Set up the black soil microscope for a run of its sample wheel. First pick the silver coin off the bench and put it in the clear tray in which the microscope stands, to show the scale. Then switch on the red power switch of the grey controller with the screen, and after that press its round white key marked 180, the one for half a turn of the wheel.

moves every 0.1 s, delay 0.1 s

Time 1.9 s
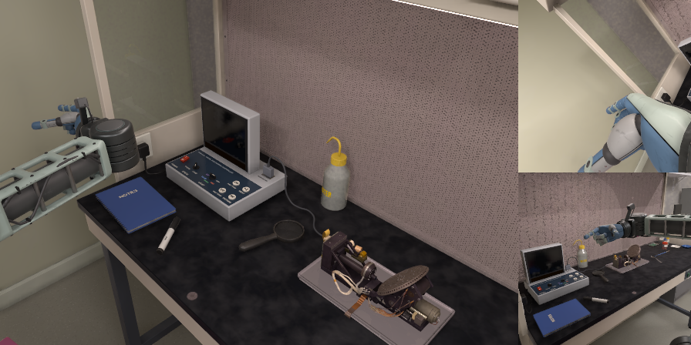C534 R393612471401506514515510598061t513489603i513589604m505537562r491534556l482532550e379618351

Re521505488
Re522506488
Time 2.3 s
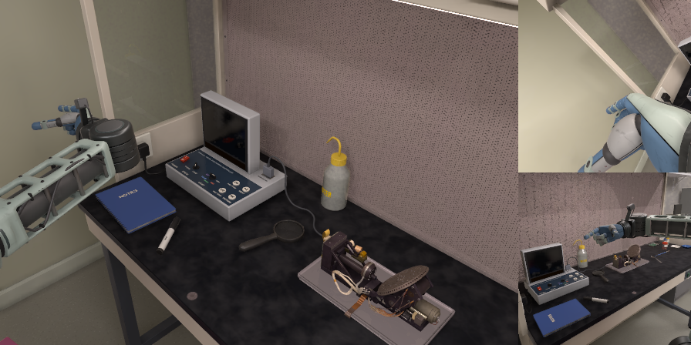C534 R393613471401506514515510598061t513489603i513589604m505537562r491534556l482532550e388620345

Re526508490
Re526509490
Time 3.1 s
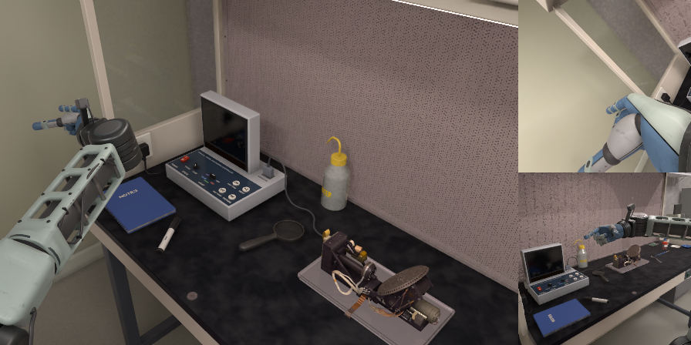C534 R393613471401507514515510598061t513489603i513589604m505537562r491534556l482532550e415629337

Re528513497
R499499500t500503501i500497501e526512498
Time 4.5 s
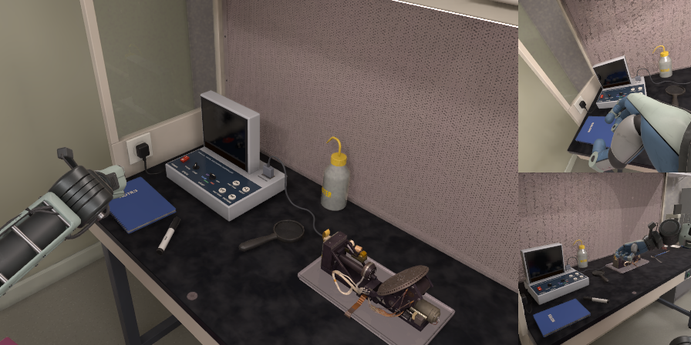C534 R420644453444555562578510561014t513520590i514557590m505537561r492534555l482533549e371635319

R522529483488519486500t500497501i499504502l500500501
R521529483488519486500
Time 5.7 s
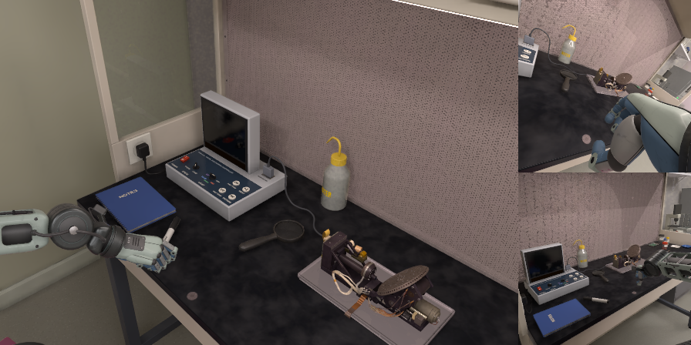C534 R451682432524595519597476499019t513517591i514561592m505537562r492534556l482533550e323628369

R516520490486510494500e499497558
R511514493490506496500e502498539
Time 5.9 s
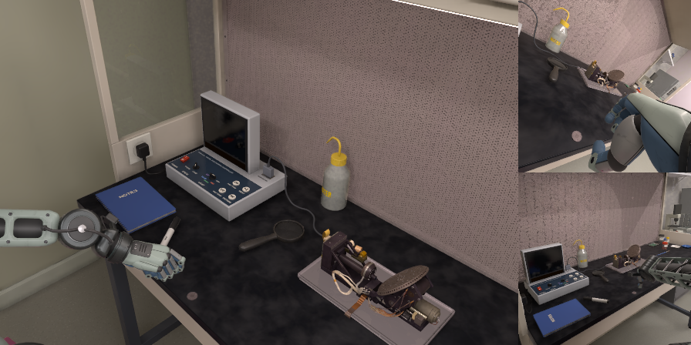C534 R456688429531595503595469493019t513517591i514561592m505537562r492534556l482533550e321626390

R506507495495503498500
R503502497498502499500
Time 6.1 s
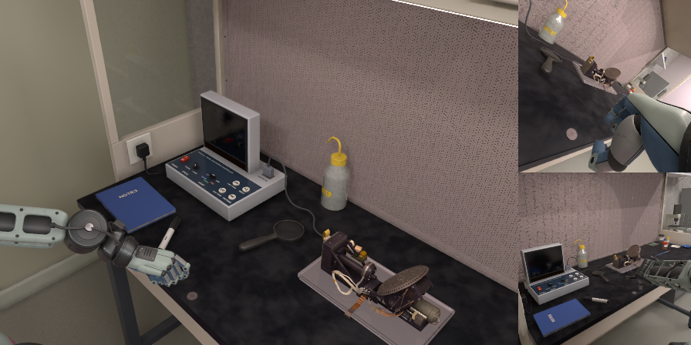C534 R458690427532595498594468492019t513517591i514561592m505537562r492534556l482533550e322626396

hold
hold
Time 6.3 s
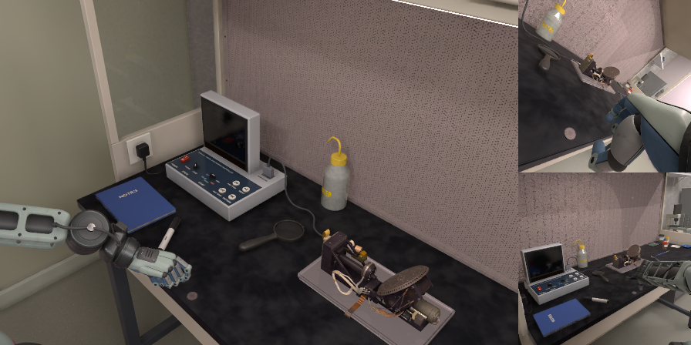C534 R458691427533595497594467492019t513517591i514561592m505537562r492534556l482533550e322626396

R499499500
R500501500500500501500
R502503501500500503500
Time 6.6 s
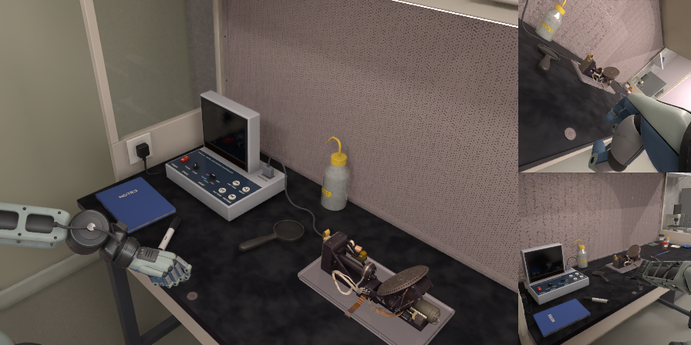C534 R458691427532595497594468492019t513517591i514561592m505537562r492534556l482533550e322626397

R506508503501500507500
R509514505501500511500
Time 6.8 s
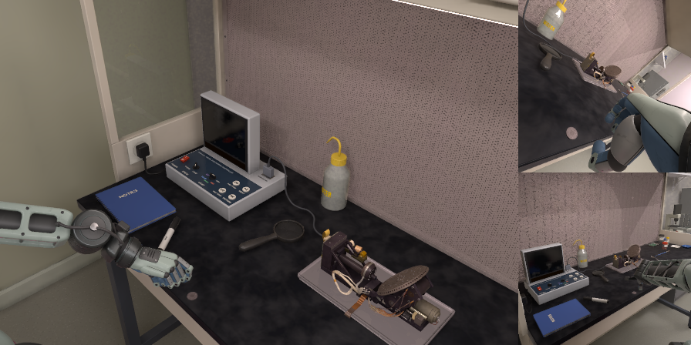C534 R459692428528596497596472491019t513517591i514561592m505537562r492534556l482533550e326624395

R512519507501500514500
R514521507502500516500
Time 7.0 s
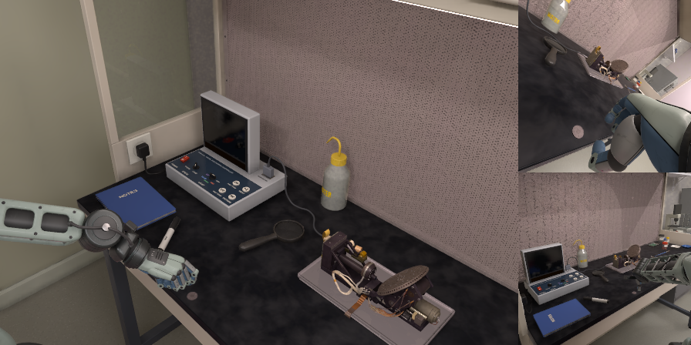C534 R461697430517598498598483491019t513517591i514561592m505537562r492534556l482533550e336619393

R512522507502500515500
R509522505501500511500
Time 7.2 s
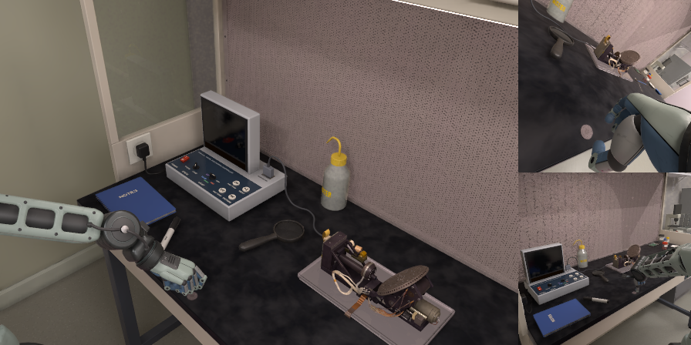C534 R464702431506600500599494491019t513517591i514561592m505537562r492534556l482533550e347615392

R505519503501500506500
R502514501
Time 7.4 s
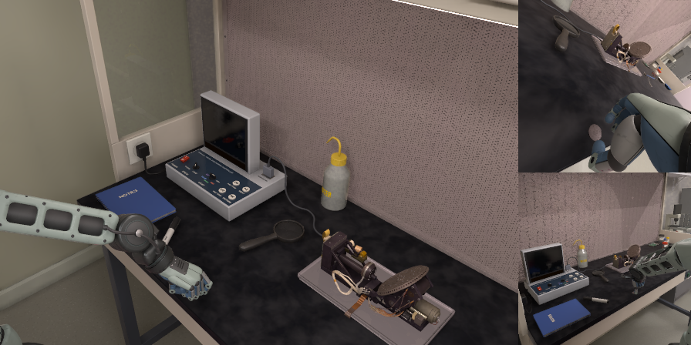C534 R465706432501600500600499491019t513517591i514561592m505537562r492534556l482533550e351614392

R500508501
R500505500
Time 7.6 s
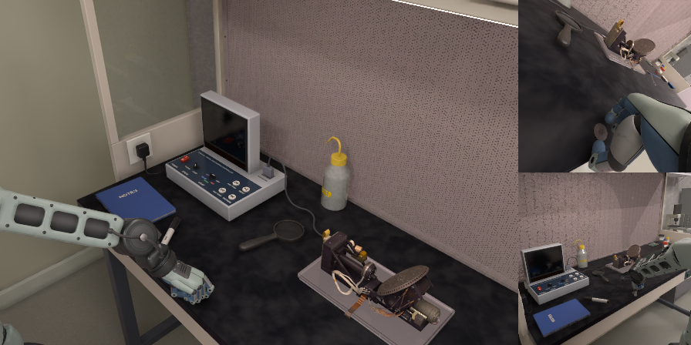C534 R465709433500600500600500491019t513517591i514561591m505537562r492534556l482533550e354613393

hold
R499503499t501500500
hold
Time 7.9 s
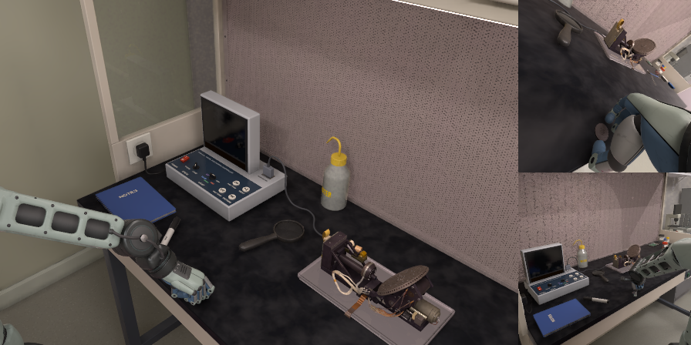C534 R465709433500600500600500491019t513517590i514561591m505537562r492534556l482533550e354613393

hold
Rt501505500i500496501
hold
Rt501504501
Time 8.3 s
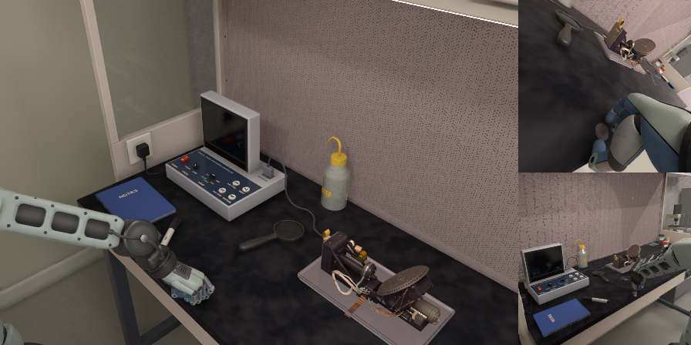C534 R465709433500600501600500491017t514519590i514560591m505537562r492534556l482533550e354613393

Rt500503501i500496501
Ri500496501
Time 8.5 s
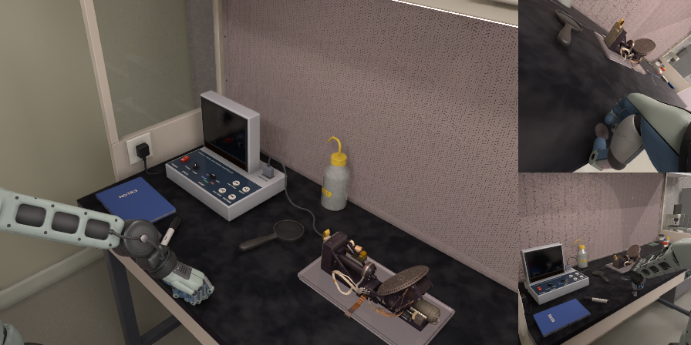C534 R465709433500600501600500491014t514521590i514558591m505537562r492534556l482533550e354613393

Rt500500501i500496501
Rt500497500i500496501
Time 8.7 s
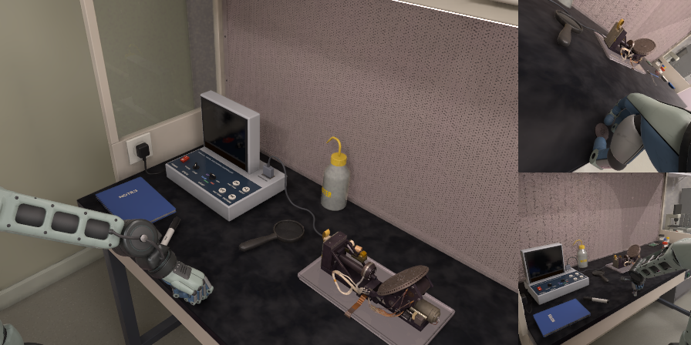C534 R465709433500600501600500491012t514521590i515555591m505537562r492534556l482533550e354613393

Ri500496501
Ri500496501
Ri500496501
Ri500496501
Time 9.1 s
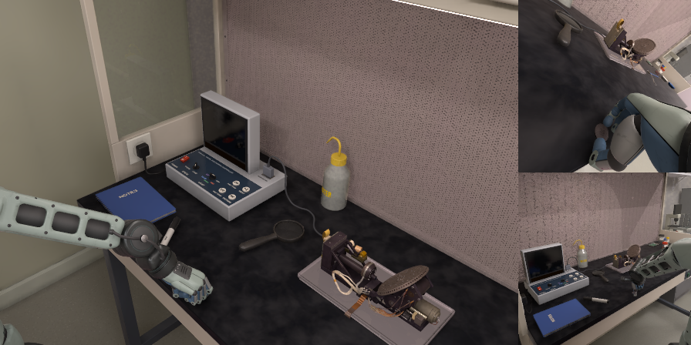C534 R466709433500600501600500491012t514520590i515553591m505537562r492534556l482533550e354613393

Ri500501501
Rt500503500i500499500m500500499r500500499l500500499
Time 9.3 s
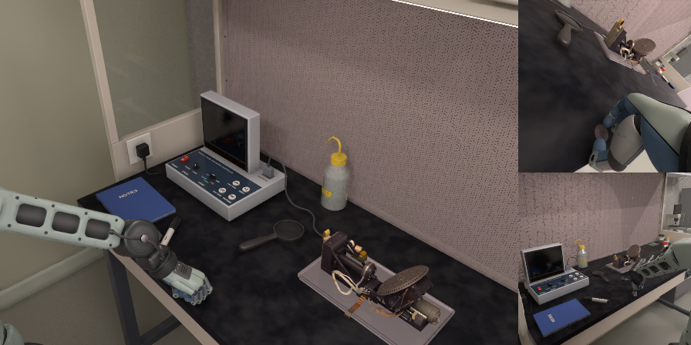C534 R466709433500600501600500491012t514519590i515551591m505537562r492534556l482533550e354613393

Rt500504499i500498499m500500497r500500497l500500498
Rt500504500l501500498
